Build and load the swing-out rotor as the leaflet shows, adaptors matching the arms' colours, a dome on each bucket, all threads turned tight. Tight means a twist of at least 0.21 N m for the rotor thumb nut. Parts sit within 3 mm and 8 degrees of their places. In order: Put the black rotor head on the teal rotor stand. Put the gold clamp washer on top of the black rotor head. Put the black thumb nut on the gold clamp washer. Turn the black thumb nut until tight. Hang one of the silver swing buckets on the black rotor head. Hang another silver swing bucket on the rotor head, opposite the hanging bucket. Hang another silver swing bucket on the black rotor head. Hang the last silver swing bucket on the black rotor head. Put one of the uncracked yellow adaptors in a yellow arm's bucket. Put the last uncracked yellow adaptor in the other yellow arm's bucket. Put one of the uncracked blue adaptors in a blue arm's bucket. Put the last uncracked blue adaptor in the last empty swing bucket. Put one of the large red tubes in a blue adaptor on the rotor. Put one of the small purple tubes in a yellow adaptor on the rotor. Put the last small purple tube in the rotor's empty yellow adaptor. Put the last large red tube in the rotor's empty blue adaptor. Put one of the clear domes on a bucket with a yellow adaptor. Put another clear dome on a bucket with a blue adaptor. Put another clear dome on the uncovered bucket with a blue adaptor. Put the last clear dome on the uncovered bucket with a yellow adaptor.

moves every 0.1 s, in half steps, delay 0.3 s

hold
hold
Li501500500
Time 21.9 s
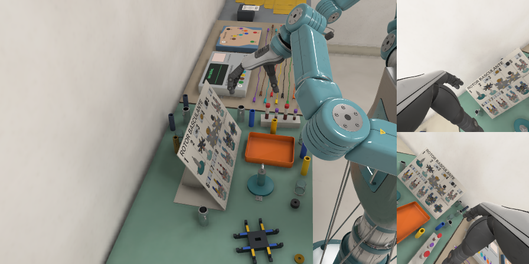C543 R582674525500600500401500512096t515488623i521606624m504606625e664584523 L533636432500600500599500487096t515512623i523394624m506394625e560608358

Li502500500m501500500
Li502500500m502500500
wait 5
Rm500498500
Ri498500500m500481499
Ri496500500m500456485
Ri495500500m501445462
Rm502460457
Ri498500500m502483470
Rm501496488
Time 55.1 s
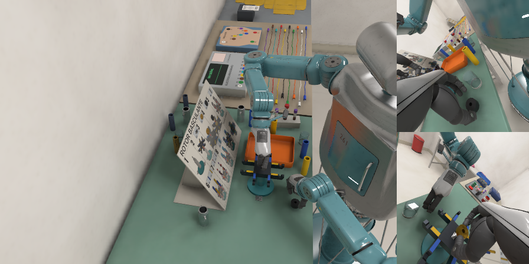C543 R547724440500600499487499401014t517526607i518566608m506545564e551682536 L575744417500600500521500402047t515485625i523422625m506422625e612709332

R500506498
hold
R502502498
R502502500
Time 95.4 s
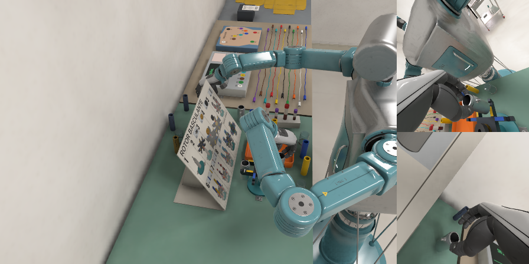C543 R500729546497600502411496545045t515517625i524576626m507577626e594688556 L561706435499598518404503474023t515473624i525434625m506436625e549670356

L500500500
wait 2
L498502502496498496500
L496506506490496492500
L496524506
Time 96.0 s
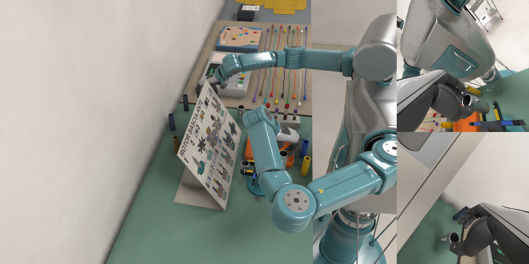C543 R500729546497600502411496545045t515517625i524576626m507577626e594688556 L562706437499598518403503475023t515473624i525434625m506436625e549670357

L498542502
L500556498
L500558498e504522496
L500550500
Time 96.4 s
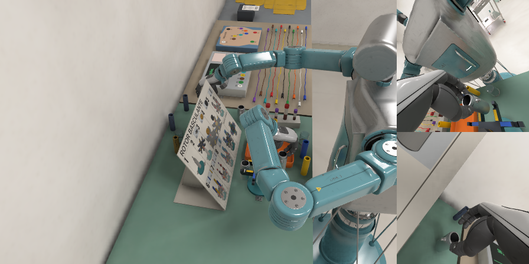C543 R500729546497600502411496545045t515517625i524576626m507577626e594688556 L562710437502599513404506473023t515473624i525434625m506436625e548672359

L500540500
L500530500
L500524500
L500512500
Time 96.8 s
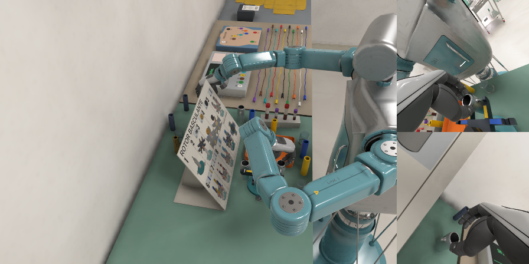C543 R500729546497600502411496545045t515517625i524576626m507577626e594688556 L562721437502599513404506473023t515473624i525434625m506436625e548677359

hold
hold
hold
hold
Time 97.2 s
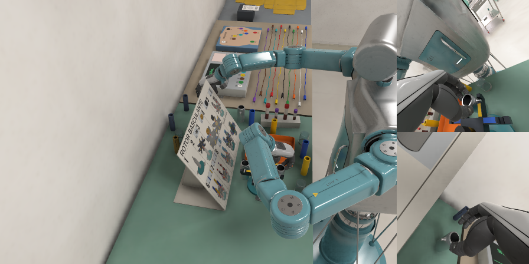C543 R500729546497600502411496545045t515517625i524576626m507577626e594688556 L562725437502599513404506473023t515472624i525434625m506436625e549678359

R504512500t500502500i500498500m500498500 L500502500t501494499i499504499m500503499
R506524500t500505500i500496500m500496500 L500502500500498500500t500501500i500501500m500501500
R504530500t500507500i500494500m500494500 Li500499500m500499500
R502524500t500506500i500494500m500494500 L500496500t500501500i500498500m500498500
R500516500t500506500i500494500m500494500 L500480500t500502500i500497500m500497500
Rt500502500i500494500m500494500 L500468498t500503500i500497500m500497500
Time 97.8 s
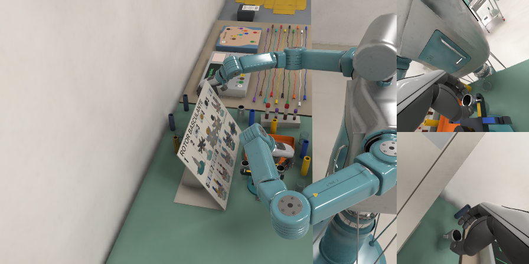C543 R501732546497600502411497545039t515520625i524574626m507574626e595689556 L562725437502599513404506472024t515474624i525433626m506436625e549678358

R500502500t500499500i500494500m500497500 L496472492t500504500i500496500m500493500
Rt500505499i499498499m500498499 L493484480i499497500
Rt501512497i499498499m500497498 L490486454
Rt502518496i499496498m500495498 L492484432t500501500m501499500e530484441
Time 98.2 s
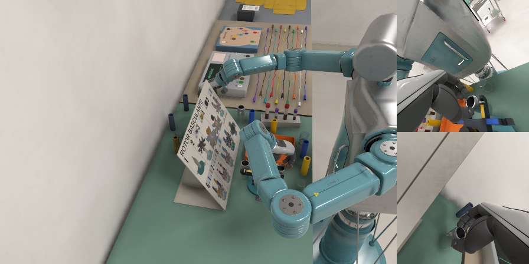C543 R501735546497600502411496545029t515523625i524567626m507567626e595691556 L562721437502599513404506472030t515476624i525430626m506432625e549677358

Rt502516496i499494498 L493488426
Rt501514497i499493498m499493498 L496496438
Rt500509498i499495499m499495498 L499500464
R500498500 L499500486498500500500
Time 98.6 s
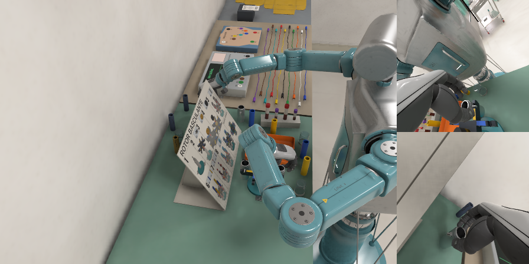C543 R501735546497600502411496545026t515526624i524567625m507568625e595691556 L560717424502599514404505472036t515478624i524428626m507427625e554674348

R500478500500496500500
R502454500500490500500
R516432495500482500500t501510498m500495499e515468525
R536424489500474500500e529466539
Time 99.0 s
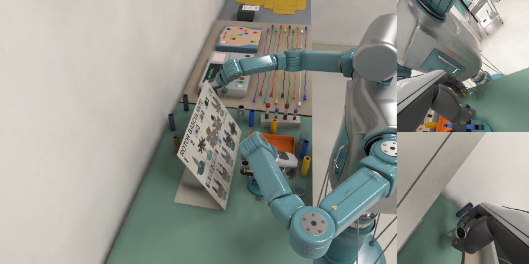C543 R501733546497600502410497544024t515527624i523565625m506567625e595690556 L560717420502599513404505472036t515479624i524428626m507427625e557674344

R561428476500468500500i500496499e546472546
R577440461500466500500t501511497i500495499m500494498e554480546
R586452447498466498500t500512497i499494499m500493498
R586460437498466498500
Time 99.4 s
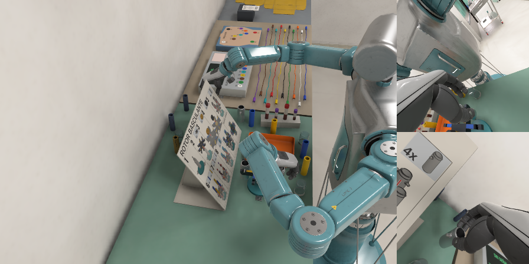C543 R508719544496600501404496528024t515528624i524565625m506567625e601684563 L560717420502599513404505472036t515479624i524428626m507427625e557674344

R582466429498466498500
R577472423500468498500
R571474415500468498500
R565476410498468498500
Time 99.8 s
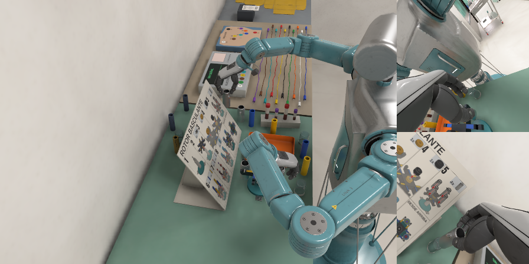C543 R526710531496600500400496505023t515528624i524565626m506567626e610682571 L560717420502599513404505472036t515479624i524428626m507427625e557674344

R559478404498470498500
R552482400498470500500e474492487
R546484396500470500500
R540486394500470498500
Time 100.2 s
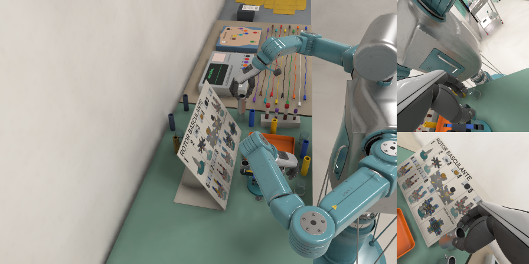C543 R539706513496600500402496483023t515528624i524565626m506567626e611681571 L560717420502599513404505472036t515479624i524428626m507427625e557674344

R534488391500468498500
R528492391498468500500
R522496389498470500500
R516500389500470500500
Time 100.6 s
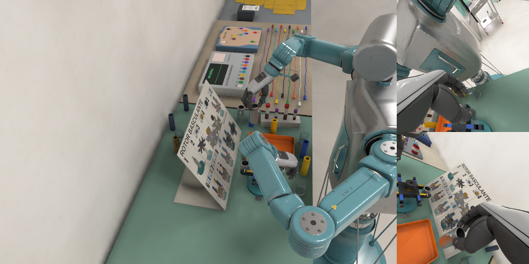C543 R548703492497600499408497461023t515528624i524565626m506567626e601680564 L560717420502599513404505472036t515479624i524428626m507427625e557674344

R508504390500468500500
R502510396498468500500
R497516416498472500500e464504443
R492518438498478500500
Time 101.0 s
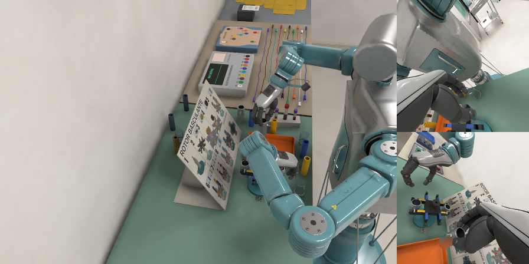C543 R552703469497600498419497442023t515528624i524565626m506567626e587681551 L560717420502599513404505472036t515479624i524428626m507427625e557674344

R493512468500486500500
hold
hold
hold
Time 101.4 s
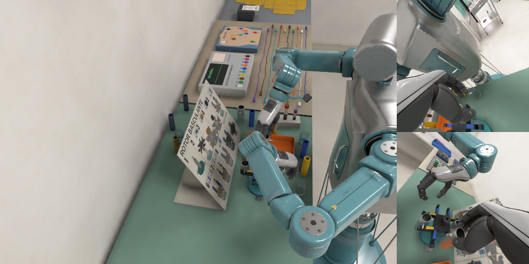C543 R551706455498600498429497429023t515528624i524565626m506567626e582682541 L560717420502599513404505472036t515479624i524428626m507427625e557674344

hold
hold
R502504500500500502500
R504512500500502504500
R504528502
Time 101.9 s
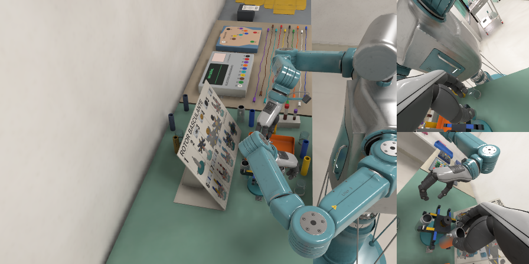C543 R551706455498600498430497429023t515528624i524565626m506567626e582682542 L560717420502599513404505472036t515479624i524428626m507427625e557674344

R502544500
R500556500
R500558500
R500552502
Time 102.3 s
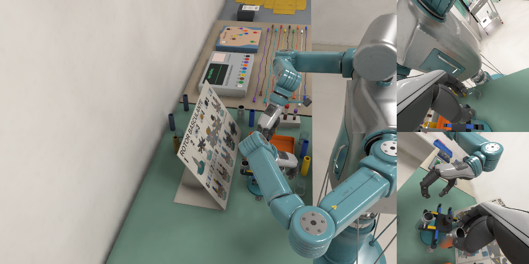C543 R551712455496600498429496430023t515528624i524565626m506567626e583685542 L560717420502599513404505472036t515479624i524428626m507427625e557674344

R500540500
R500530500
R500524500
R500514500
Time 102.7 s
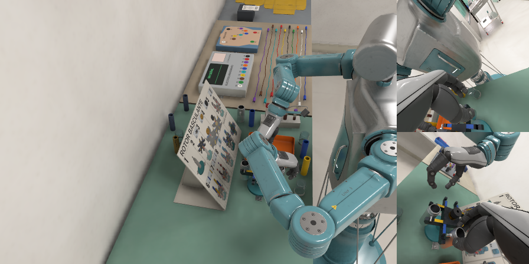C543 R551722455496600498429496430023t515528624i524565626m506567626e586692543 L560717420502599513404505472036t515479624i524428626m507427625e557674344

R498508500502500500500
R498502500
hold
hold
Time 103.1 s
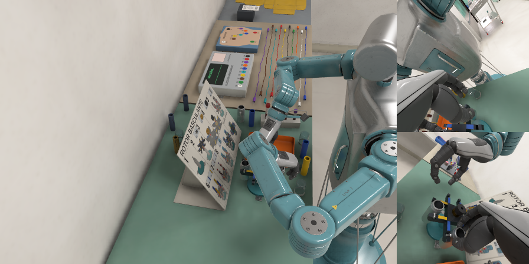C543 R551725455496600498429495430023t515527624i523565626m506566625e586694543 L560717420502599513404505472036t515479624i524428626m507427625e557674344

R500502500500498500500t500506499i500498499m500497499
Rt499500500i500499500m500499500
Rt500499500i500501500m500501500
R500498500t500499500i500502500m500502500
R500482500t500498500i500503500m500503500
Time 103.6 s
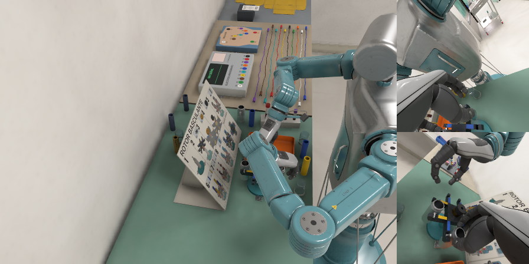C543 R551725455496600498430496429024t515526625i524565625m506566625e586694543 L560717420502599513404505472036t515479624i524428626m507427625e557674344

R498464502t500498500i500503500m500503500 L498498504500498500500t500503500i500497500m500498500
R493458518t500495500i500506500m500505500 L495488516498486500500t500505500i500496500m500496500
R483462539t500496500 L489480532496474498500
R472462565500500498500t500498500 L488480552496466498500
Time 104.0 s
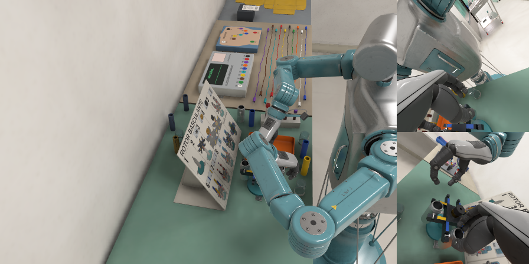C543 R551722455496600498430496429029t515524625i524568626m506569626e585692543 L560717420502599513404505472037t515479624i524427626m507427625e556674344

R463458585 L488486568494464498500
R459456598500500498500 L489492576494464498500e472488545
R460458602 L489496580496464496500e474488545
R460458602 L487498585498462496500
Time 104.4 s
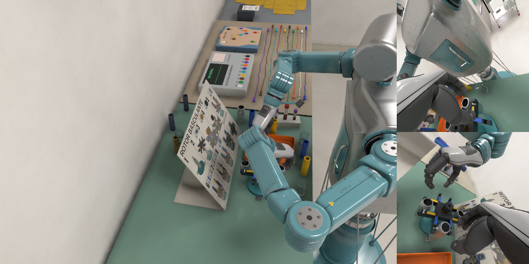C543 R546713467496600498430496429037t515521625i524573626m506573626e589686551 L557714430500600509413505452045t515483624i524424626m507423625e553673349

R458458602502500498500 L485502587498462496500
R458458602 L485504587496464498500
R458458602 L485506589496464496500
R458458602e517472519 L483508591498462496500e480488563
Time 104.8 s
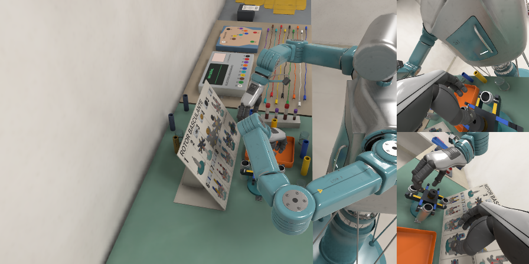C543 R537704488497600499430497429037t515521625i524573626m506573626e597681561 L555713447501600506429505430045t515483624i524424626m507423625e547671360

R458460602 L481510591498462496500
R458460602502500498500 L481512589498462496500
R458460602 L481514591498462496500
R460458602 L479514591500462496500
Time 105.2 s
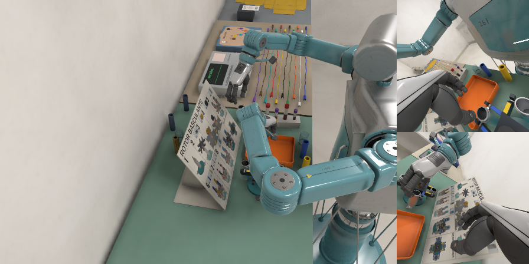C543 R529696510498600499430498429037t515521625i524573626m506573626e600675565 L551715465503600503450504414045t515483624i524424626m507423625e543669374

R460460602 L479516589500464496500e497490572
R458460602 L479516589500464496500
R460462600502502498500 L477518589500462496500
R467466585 L477518589500462496500
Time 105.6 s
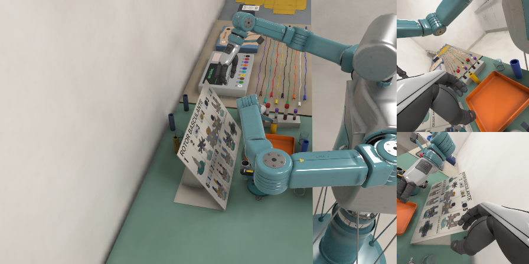C543 R520687531499600499430498429037t515521625i524573626m506573626e598670563 L548718484506600503474504403045t515483624i524424626m507423625e541668389

R474474567 L479520589500462496500
R485486539 L479520587500462496500e519496581
R495496514 L479522587502462496500
L481520585502462496500e529516579
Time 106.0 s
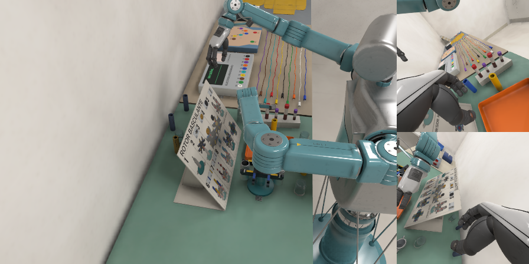C543 R513680549500600499430499429037t515521625i524573626m506573626e591660556 L543721503509600504501504400045t515483624i524424626m507423625e543667405

R498500500502500500500 L483522583502462496500e535536577
L483520579502462496500e541542575
L485522573502462496500e547540574
L488518562504464498500
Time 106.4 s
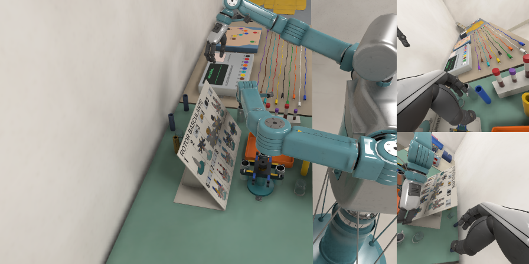C543 R512680551500600500430500429037t515521625i524573626m506573626e590658555 L540725520512599507528503404045t515483624i524424626m507423625e549671422

L494514548504466498500
L497508528502478500500
R500500498
hold
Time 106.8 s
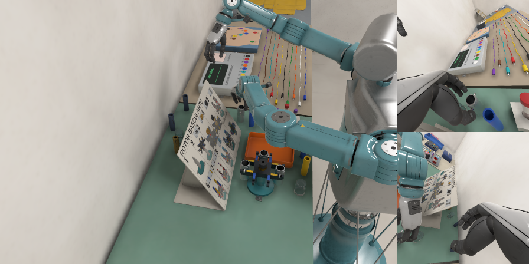C543 R512680551500600500430500429037t515521625i524573626m506573626e590658554 L538729534513598512551504414045t515483624i524424626m507423625e558676436

hold
hold
hold
L500514500t501497500i500502500m500501500
